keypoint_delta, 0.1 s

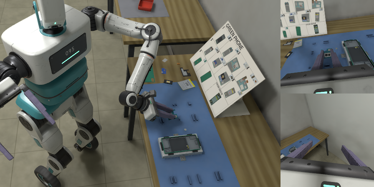R -242 677 402, 70 49 -53, -67 19 -72, 128. L 235 1028 775, 81 57 18, 21 0 -98, 28. Base. Camera 1102, 7 75 65, 100 -9 0

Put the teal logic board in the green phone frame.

R500500500 L534490460491510497494511489 B500500500
